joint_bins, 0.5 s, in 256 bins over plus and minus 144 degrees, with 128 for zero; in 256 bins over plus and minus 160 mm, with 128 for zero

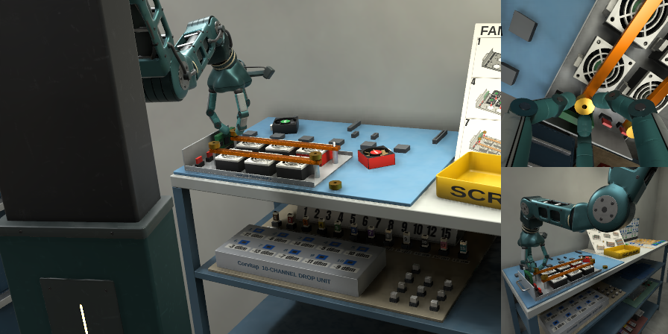R joints 0 20 83 -11 -65 -163, 560 -23 955, 0 0 -100, -96 28 0, 25, tips 0 -21 152, 17 10 152, -18 10 152. Torso joints 833. Base. Camera -959 -509 1444, 90 27 -35, 25 -96 -11

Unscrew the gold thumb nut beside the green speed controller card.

123 136 116 105 109 177 58 128 127 128 130 129 128 127 129 128 128 128 128 128
